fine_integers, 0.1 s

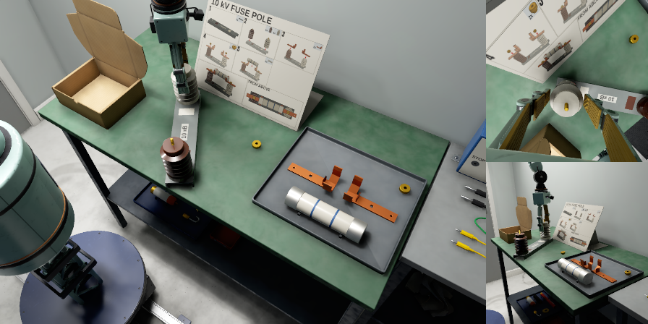R 600 -174 120, 0 0 -100, -79 -61 1, 90. Base. Camera -73 -871 918, 49 35 -80, 55 -83 -3
60044,-17398,12003,28156,-13826,-37,9031,0,0,0

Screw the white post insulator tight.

60086,-17380,11983,30036,-9058,-17,9033,-3,3,1
